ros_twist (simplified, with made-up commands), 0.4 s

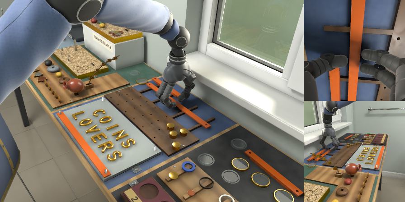R 757 249 6, 4 2 -100, -84 -53 -5, 24, tips 0 -24 158, 15 22 161, -15 22 160. Base. Camera 596 -680 623, 6 83 -55, 100 -6 2

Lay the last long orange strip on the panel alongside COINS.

twist: {linear: {x: 0.000, y: -0.001, z: -0.009}, angular: {x: 0.00, y: 0.00, z: 0.00}}
gripper: {position: 0.018}
thumb: {thumb_x: 0.000, thumb_y: 0.010, thumb_z: 0.000}
index: {index_x: 0.000, index_y: -0.014, index_z: -0.002}
middle: {middle_x: 0.000, middle_y: -0.010, middle_z: 0.000}
cmd_vel: {linear: {x: 0.000, y: 0.000}, angular: {z: 0.000}}
